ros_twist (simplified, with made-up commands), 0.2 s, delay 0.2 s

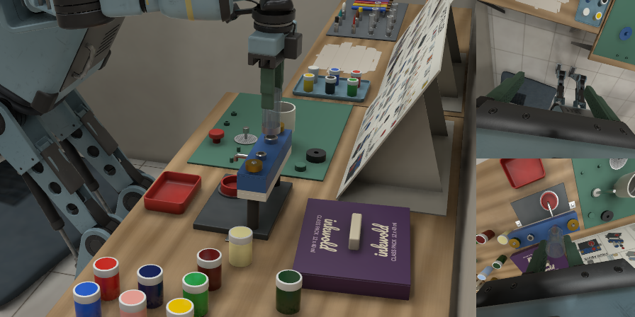R 580 -441 200, 0 0 -100, 10 99 0, 31. L 353 238 357, 0 0 -100, 0 -100 0, 110. Camera 849 -1649 703, -23 86 -45, 96 26 1

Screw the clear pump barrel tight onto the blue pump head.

right_twist: {linear: {x: 0.000, y: 0.000, z: -0.014}, angular: {x: 0.00, y: 0.00, z: 0.00}}
right_gripper: {position: 0.021}
left_twist: {linear: {x: 0.000, y: 0.000, z: 0.000}, angular: {x: 0.00, y: 0.00, z: 0.00}}
left_gripper: {position: 0.110}
